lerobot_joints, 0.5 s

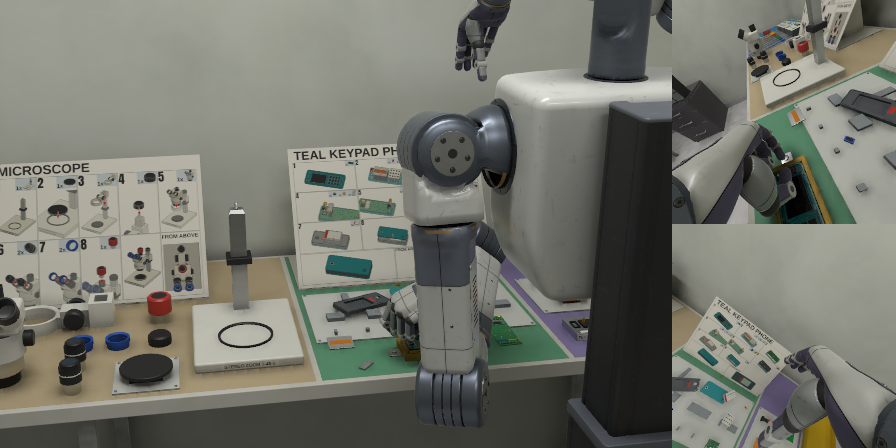R joints 115 15 -84 92 -101 93 -104, 543 29 1251, 0 0 -100, 100 0 0, 96, tips 15 -12 123, 21 106 124, 4 106 125, -13 107 122, -28 104 102. L joints -9 -1 -28 121 -48 -112 106, 367 185 813, 27 0 -96, 5 -100 1, 4, tips 17 -33 106, 18 -61 108, 7 -44 70, -10 -40 64, -22 -40 57. Torso joints 731. Base. Camera -1024 553 1530, 93 -16 -33, -17 -99 -1
{"right_j1.pos": 115.5, "right_j2.pos": 14.6, "right_j3.pos": -84.1, "right_j4.pos": 91.6, "right_j5.pos": -101.0, "right_j6.pos": 93.2, "right_j7.pos": -103.9, "right_grip.pos": 100, "right_thumb_x.pos": 14.9, "right_thumb_y.pos": -12.0, "right_thumb_z.pos": 123.1, "right_index_x.pos": 21.1, "right_index_y.pos": 105.6, "right_index_z.pos": 124.2, "right_middle_x.pos": 3.9, "right_middle_y.pos": 106.3, "right_middle_z.pos": 125.3, "right_ring_x.pos": -12.5, "right_ring_y.pos": 106.7, "right_ring_z.pos": 121.6, "right_little_x.pos": -28.1, "right_little_y.pos": 104.4, "right_little_z.pos": 102.2, "left_j1.pos": -9.4, "left_j2.pos": -1.3, "left_j3.pos": -27.5, "left_j4.pos": 120.6, "left_j5.pos": -48.4, "left_j6.pos": -112.3, "left_j7.pos": 106.1, "left_grip.pos": 5, "left_thumb_x.pos": 17.5, "left_thumb_y.pos": -33.0, "left_thumb_z.pos": 105.7, "left_index_x.pos": 18.0, "left_index_y.pos": -60.6, "left_index_z.pos": 107.6, "left_middle_x.pos": 6.6, "left_middle_y.pos": -44.0, "left_middle_z.pos": 70.2, "left_ring_x.pos": -9.8, "left_ring_y.pos": -40.1, "left_ring_z.pos": 63.8, "left_little_x.pos": -21.7, "left_little_y.pos": -40.0, "left_little_z.pos": 57.2, "t1.pos": 730.9, "forward.pos": 0.0, "left.pos": 0.0, "turn_left.pos": 0.0}

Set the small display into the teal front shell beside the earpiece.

{"right_j1.pos": 115.5, "right_j2.pos": 14.6, "right_j3.pos": -84.1, "right_j4.pos": 91.6, "right_j5.pos": -101.0, "right_j6.pos": 93.2, "right_j7.pos": -103.9, "right_grip.pos": 100, "right_thumb_x.pos": 14.9, "right_thumb_y.pos": -12.0, "right_thumb_z.pos": 123.1, "right_index_x.pos": 21.1, "right_index_y.pos": 105.6, "right_index_z.pos": 124.3, "right_middle_x.pos": 3.9, "right_middle_y.pos": 106.3, "right_middle_z.pos": 125.3, "right_ring_x.pos": -12.6, "right_ring_y.pos": 106.7, "right_ring_z.pos": 121.6, "right_little_x.pos": -28.1, "right_little_y.pos": 104.4, "right_little_z.pos": 102.2, "left_j1.pos": -10.3, "left_j2.pos": -1.3, "left_j3.pos": -28.2, "left_j4.pos": 122.2, "left_j5.pos": -49.2, "left_j6.pos": -113.2, "left_j7.pos": 105.6, "left_grip.pos": 5, "left_thumb_x.pos": 17.5, "left_thumb_y.pos": -33.0, "left_thumb_z.pos": 106.7, "left_index_x.pos": 18.2, "left_index_y.pos": -61.4, "left_index_z.pos": 107.7, "left_middle_x.pos": 6.6, "left_middle_y.pos": -43.9, "left_middle_z.pos": 74.6, "left_ring_x.pos": -9.8, "left_ring_y.pos": -40.1, "left_ring_z.pos": 65.8, "left_little_x.pos": -20.8, "left_little_y.pos": -38.9, "left_little_z.pos": 59.6, "t1.pos": 730.9, "forward.pos": 0.0, "left.pos": -0.2, "turn_left.pos": 0.0}
